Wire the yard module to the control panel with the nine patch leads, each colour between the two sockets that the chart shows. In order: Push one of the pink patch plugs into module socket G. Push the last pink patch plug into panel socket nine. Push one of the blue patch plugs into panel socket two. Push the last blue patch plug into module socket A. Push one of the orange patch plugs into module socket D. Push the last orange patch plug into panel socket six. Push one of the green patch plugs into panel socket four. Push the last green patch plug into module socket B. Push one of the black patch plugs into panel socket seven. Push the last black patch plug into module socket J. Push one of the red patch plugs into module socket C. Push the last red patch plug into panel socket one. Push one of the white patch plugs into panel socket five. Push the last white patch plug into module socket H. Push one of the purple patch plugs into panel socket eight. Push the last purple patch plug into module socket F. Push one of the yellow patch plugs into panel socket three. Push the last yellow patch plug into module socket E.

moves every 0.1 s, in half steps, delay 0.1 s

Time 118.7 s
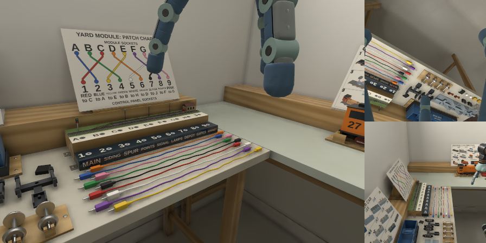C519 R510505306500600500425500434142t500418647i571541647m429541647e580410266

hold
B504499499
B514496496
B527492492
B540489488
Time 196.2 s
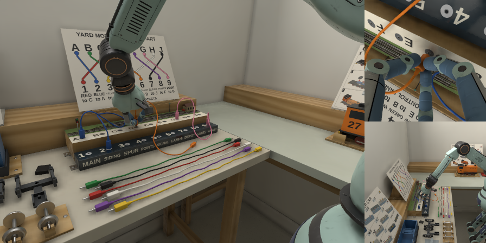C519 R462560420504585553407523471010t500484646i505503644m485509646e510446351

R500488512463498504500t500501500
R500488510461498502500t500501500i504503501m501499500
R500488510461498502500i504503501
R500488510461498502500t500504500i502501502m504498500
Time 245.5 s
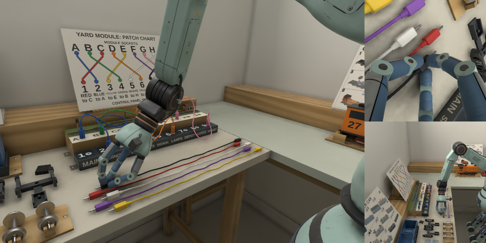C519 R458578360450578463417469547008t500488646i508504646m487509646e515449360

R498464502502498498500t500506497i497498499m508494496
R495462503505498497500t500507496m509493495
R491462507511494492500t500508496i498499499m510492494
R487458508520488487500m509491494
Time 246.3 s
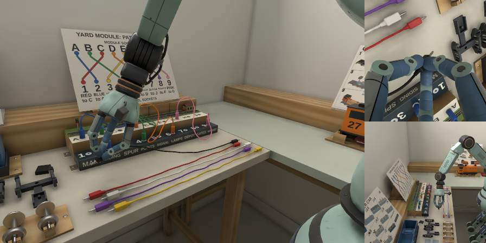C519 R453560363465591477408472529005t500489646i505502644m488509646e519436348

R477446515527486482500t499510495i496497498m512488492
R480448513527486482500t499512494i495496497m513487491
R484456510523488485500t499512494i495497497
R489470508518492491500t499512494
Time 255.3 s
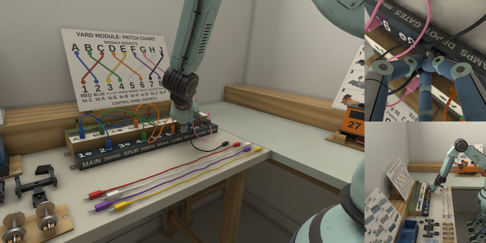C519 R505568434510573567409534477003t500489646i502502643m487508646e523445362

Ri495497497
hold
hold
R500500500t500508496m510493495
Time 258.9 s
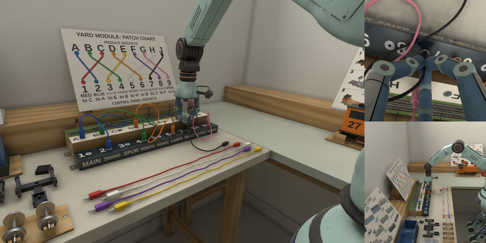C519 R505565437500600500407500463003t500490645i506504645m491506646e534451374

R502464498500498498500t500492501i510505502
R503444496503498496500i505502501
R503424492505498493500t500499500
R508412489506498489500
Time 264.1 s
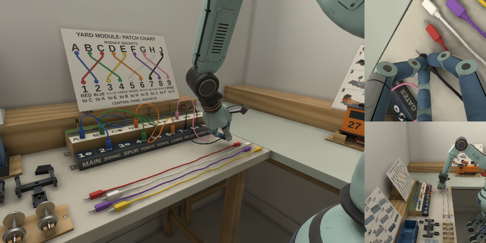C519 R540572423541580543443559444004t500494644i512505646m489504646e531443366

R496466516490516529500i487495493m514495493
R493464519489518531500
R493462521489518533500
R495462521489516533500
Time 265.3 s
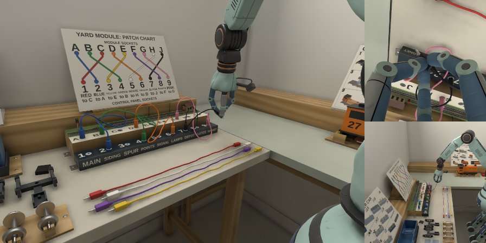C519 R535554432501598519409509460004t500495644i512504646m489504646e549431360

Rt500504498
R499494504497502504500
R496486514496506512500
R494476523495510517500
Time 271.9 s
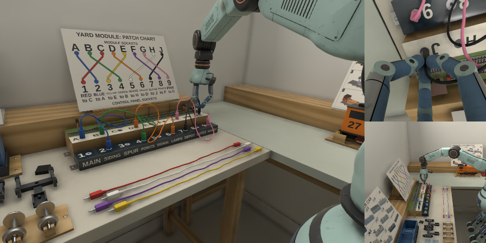C519 R519557466499600500401499514005t500490647i509505646m490505647e542467387

R502520500
R502518500
Ri501501502m501502500
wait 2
R502508500t500491499i509505502m494506500
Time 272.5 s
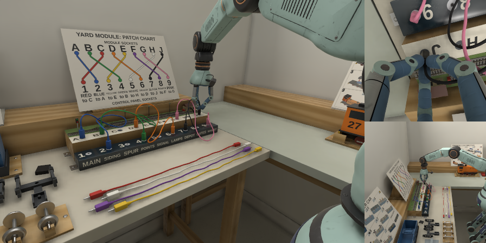C519 R519558466499600500401499514005t500489647i509505646m490505646e542468387

R502498500t500490499i510506502m493507500
R500490500t500492500i511506502m492507500
R500482500t500498500i504502500m496502500
R500488500i499500499m499499500
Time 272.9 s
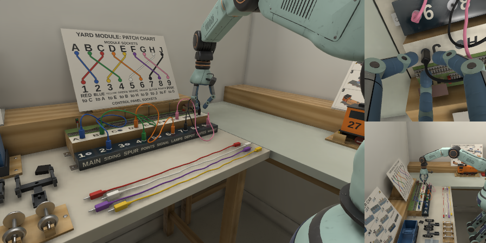C519 R520557466499600500401500514024t500480646i518510648m483511646e543467387

Rt500501500i498499499
R500500500
hold
R500496500
R500480498501498496500
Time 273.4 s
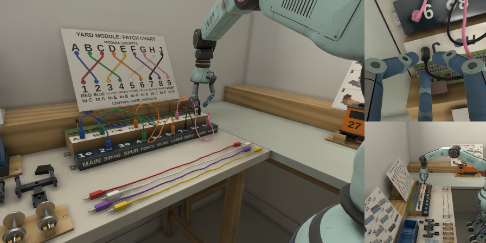C519 R520556466500600500401500514023t500481646i517510647m483510646e543467386

R503460494501494494500
R509448481502488490500
R515446468504482484500m501499501
R516462460505478481500
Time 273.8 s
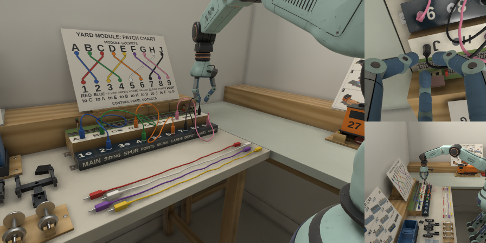C519 R521548464504600501400504509022t500481646i517510647m483510646e542461384

R515482458505476479500
R517498452506474477500
R521504444504474476500
R523506441504474476500
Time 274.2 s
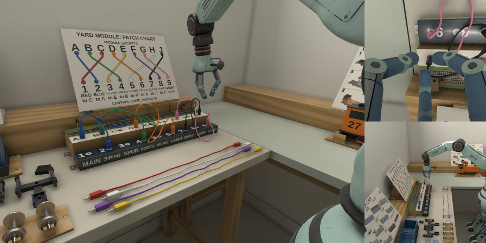C519 R525543455518598508402519492022t500481646i517510647m484509647e540448375

R523508441506474477500
R524508439506474477500
R524508435506476477500
R524512435506476477500
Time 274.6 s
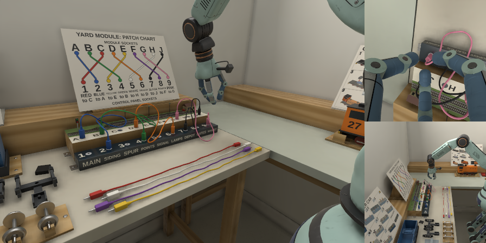C519 R531545442533593517411536473022t500481646i517510647m484509647e539438365

R524518437504474476500
R526530437503476478500
R526546439503480480500
R523560445505484483500
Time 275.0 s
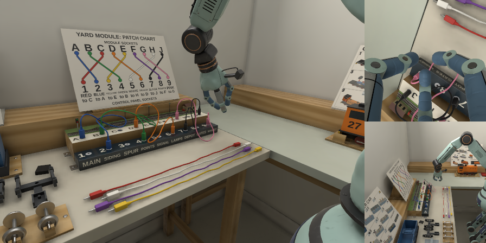C519 R537549428543586528425552460022t500481646i517510647m484509647e538432357

R519568452504486486500
R514560464502490490500
R510544475501494494500
R506524487501496496500
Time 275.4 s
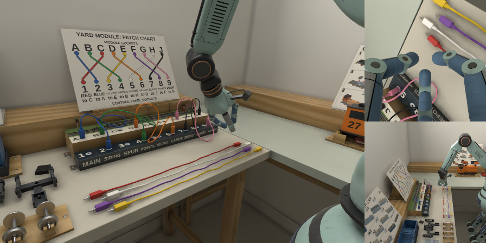C519 R542562418549580536435560453022t500481646i517510647m484509647e533436359

hold
hold
hold
R511512510500504500500
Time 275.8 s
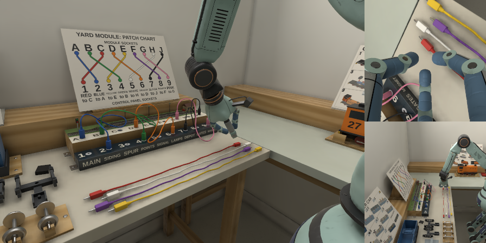C519 R542565416549579537437562453022t500481646i517510647m484509647e532438360

R522526517500506500500
R529534525500508500500
R533538525500510500500
R524534518
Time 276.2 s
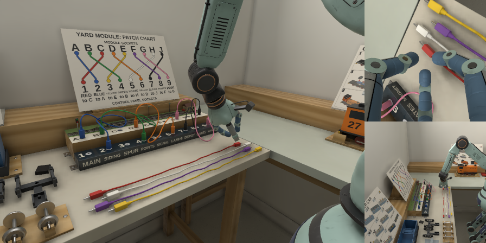C519 R546570420551579535435562455022t500481646i517510647m484509647e532442365

R513526510500502500500
R505522505500502500500
R502522500
R500516500
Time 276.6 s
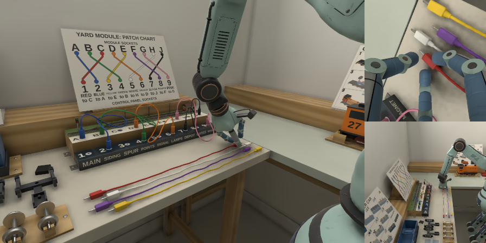C519 R550576422552579533434562457022t500481646i517510647m484509647e533447370

R500508500t500504501i495497500m505497500
R500506500t500504500i496498500m505498500
Rt500505500i496499500m505498500
R500504502t500505500i500501500m501501500
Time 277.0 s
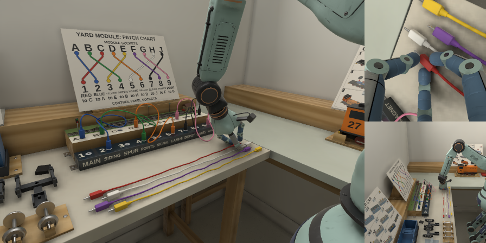C519 R550578422552579533434562457013t500484647i514506646m488505647e532449371

Rt500505500i500502500
Rt500505500
Rt500501499i499502500m502501499
Rt500504497i494499498m507498497
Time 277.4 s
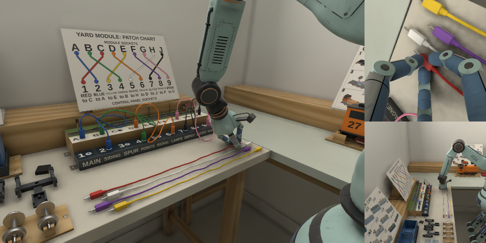C519 R550579422552579533434562457010t500489647i514506646m488505646e532449371

Rt500506497i491497497m509496496
R500500500t500506497i490497496m510496495
R500486500t500506497i490497496m510496495
R500472500t500507497i489496495m511495494
R500464502499502504500i488496494m512495493
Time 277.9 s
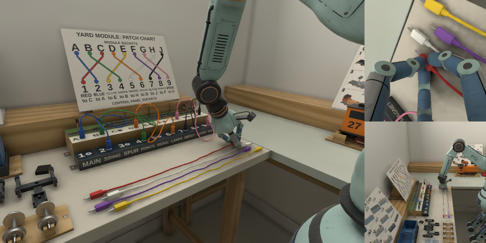C519 R550577422552579533434562457005t500493644i513505646m489504646e532448371

R499464506499504508500t500505498i488495494m513494493
R496462512496508516500
R493456517494510525500
R493448521493512531500
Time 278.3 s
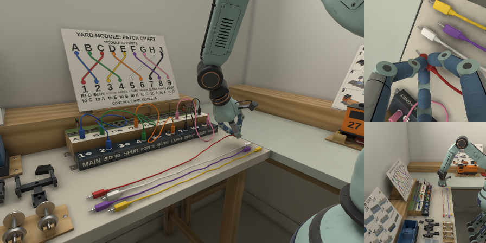C519 R549568424546584529427554459004t500494644i513505646m490504646e536441367

R495444521493514533500m513495493
R494444523493514533500
R492444523493512533500
R493446521493512531500
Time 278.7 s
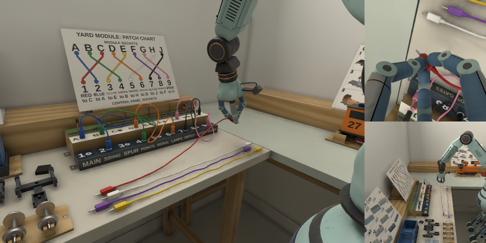C519 R546555429524595520411529466004t500494644i513505646m490504646e547431360

R493448521493512531500
R493458519494510527500
R496470514495506519500
R497484506498504510500
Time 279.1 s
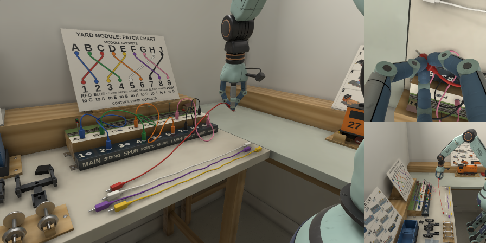C519 R545547433507599515405511472004t500494644i513505646m490504646e551429358

hold
hold
hold
hold
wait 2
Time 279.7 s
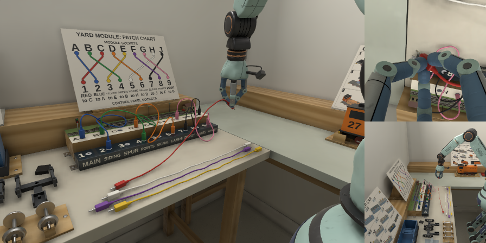C519 R544545433505599514404509473004t500494644i513505646m490504646e552428358

R502502500
hold
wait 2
R481496495499502506500
R457494489496504514500
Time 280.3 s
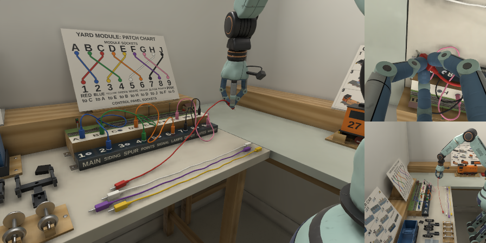C519 R545546433505599514404509473004t500494644i513505646m490504646e552428358

R433490486495508519500
R418488483494510525500
R408486480494510527500
R404488479495512530500i487496494
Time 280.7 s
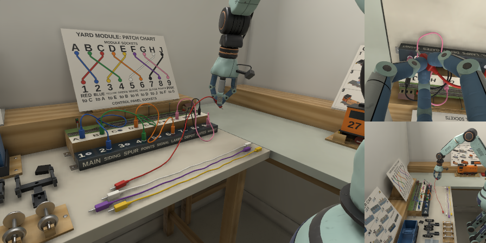C519 R531544430492599511403495478004t500494644i513505646m490504646e551427356

R402490479495512530500
R404492479494510527500
R402494479494510527500
R402496479494510527500
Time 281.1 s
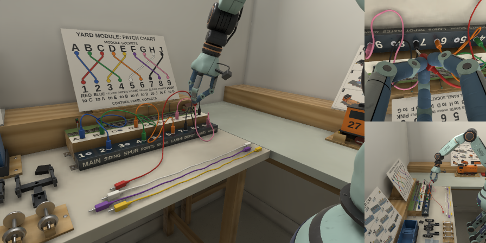C519 R506541425471595509405472488004t500494644i513505646m490504646e546427354

R402498479494510527500
R402500479496510528500
R400502479496508526500
R400502477494508525500
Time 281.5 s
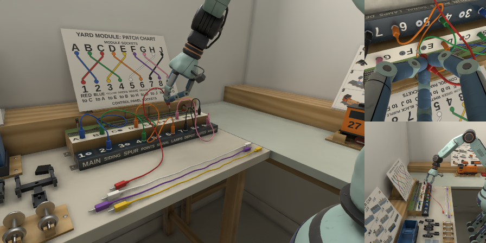C519 R484540420454589508411454497004t500494644i513505646m490504646e541429355

R400500479494510525500
R402504479496510526500
R412518480496508526500
R427534485494508523500
